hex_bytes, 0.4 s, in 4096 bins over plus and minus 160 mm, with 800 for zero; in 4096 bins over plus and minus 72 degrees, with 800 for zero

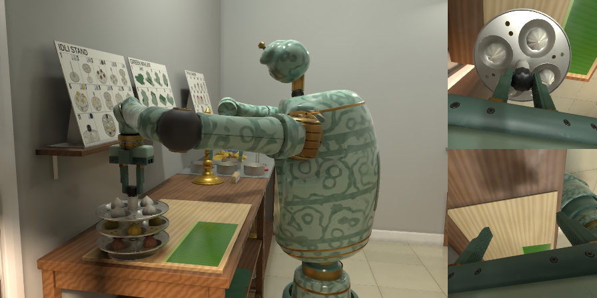R 8 254 1566, -3 99 -17, 99 1 -13, 110. L -250 256 1037, 0 100 0, 97 0 -26, 33. Base. Camera 448, 0 14 99, 100 -1 0

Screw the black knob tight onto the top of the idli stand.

80080080080080080000B80C7FC8037FB803D3DFFF800800800
